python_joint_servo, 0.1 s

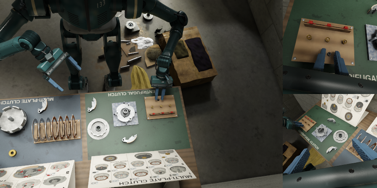R joints 59 46 -35 133 -105 83 21, 418 -95 1108, 47 58 -67, 78 -63 1, 110. L joints -7 58 -5 122 -141 60 27, 448 341 857, 63 -7 -77, -11 -99 1, 22. Torso joints 390. Base. Camera 870 35 2036, -35 17 -92, 13 98 13
right.servo_j([1.031, 0.802, -0.612, 2.313, -1.834, 1.441, 0.362])
right.gripper.move(0.110)
left.servo_j([-0.128, 1.006, -0.091, 2.131, -2.453, 1.053, 0.473])
left.gripper.move(0.022)
torso.move(0.390)
base.move(0.000, 0.000, 0.000)

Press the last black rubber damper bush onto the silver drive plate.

left.servo_j([-0.133, 0.990, -0.104, 2.109, -2.470, 1.030, 0.463])
